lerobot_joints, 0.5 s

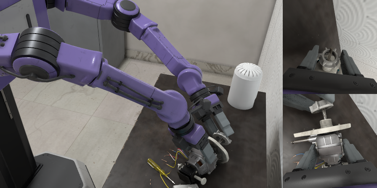R joints 102 -8 25 53 132 31 -28, 698 -19 68, 45 17 -88, 81 -50 32, 67. L joints 74 22 79 52 111 14 54, 752 82 66, 66 -52 -55, 40 -38 84, 57. Torso joints 677. Camera 712 -618 725, -25 75 -61, 95 32 0
{"right_j1.pos": 102.3, "right_j2.pos": -8.5, "right_j3.pos": 25.0, "right_j4.pos": 52.9, "right_j5.pos": 131.6, "right_j6.pos": 30.5, "right_j7.pos": -28.5, "right_grip.pos": 71, "left_j1.pos": 73.7, "left_j2.pos": 21.8, "left_j3.pos": 79.3, "left_j4.pos": 51.7, "left_j5.pos": 110.9, "left_j6.pos": 13.9, "left_j7.pos": 54.5, "left_grip.pos": 61, "t1.pos": 677.1}

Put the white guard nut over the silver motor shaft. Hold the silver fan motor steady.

{"right_j1.pos": 102.3, "right_j2.pos": -8.5, "right_j3.pos": 25.0, "right_j4.pos": 52.8, "right_j5.pos": 131.6, "right_j6.pos": 30.5, "right_j7.pos": -28.5, "right_grip.pos": 60, "left_j1.pos": 75.9, "left_j2.pos": 21.1, "left_j3.pos": 74.1, "left_j4.pos": 53.9, "left_j5.pos": 109.3, "left_j6.pos": 10.7, "left_j7.pos": 62.1, "left_grip.pos": 50, "t1.pos": 677.0}
